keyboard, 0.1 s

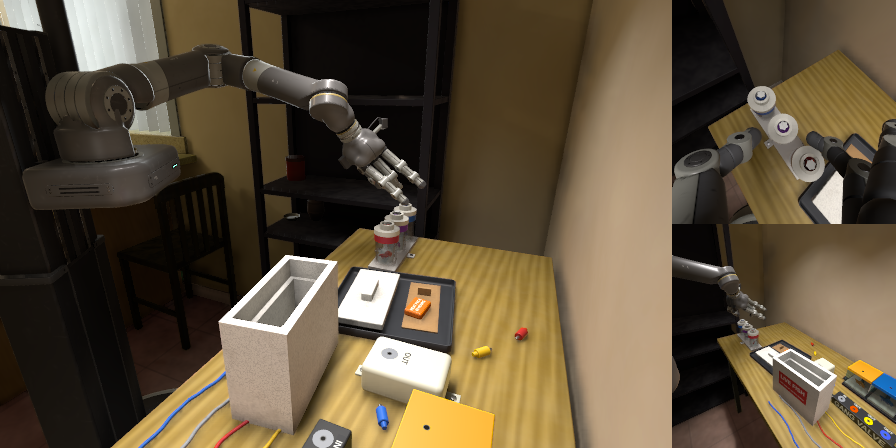R 134 267 1012, 55 80 25, 45 -2 -89, 60, tips 0 -43 176, 30 124 158, 0 41 178, -30 124 157. Base. Camera 478, 0 35 94, 100 1 0

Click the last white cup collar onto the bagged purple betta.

> a8 r6 s3
